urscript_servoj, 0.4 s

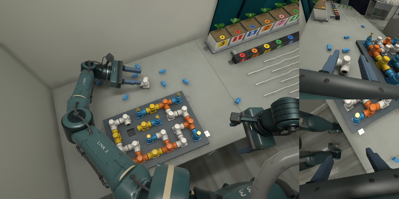R joints 113 20 -103 122 -73 63 -10, 295 18 165, -5 20 -98, 95 30 1, 80. L joints 68 63 -93 45 -11 87 -113, 503 418 90, 24 -91 -33, -97 -25 -1, 48. Torso joints 376. Base. Camera 81 223 798, 41 15 -90, 23 -97 -6
servoj([1.9643, 0.3442, -1.7975, 2.1332, -1.2679, 1.0968, -0.1770]) # right
rq_move(71) # right
servoj([1.1936, 1.0968, -1.6207, 0.7836, -0.1870, 1.5166, -1.9787]) # left
rq_move(144) # left
set_torso([0.376])
set_base([0.000, 0.000, 0.0000])

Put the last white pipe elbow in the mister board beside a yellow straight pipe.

servoj([1.2165, 1.1189, -1.6143, 0.8175, -0.1998, 1.5110, -1.9514]) # left
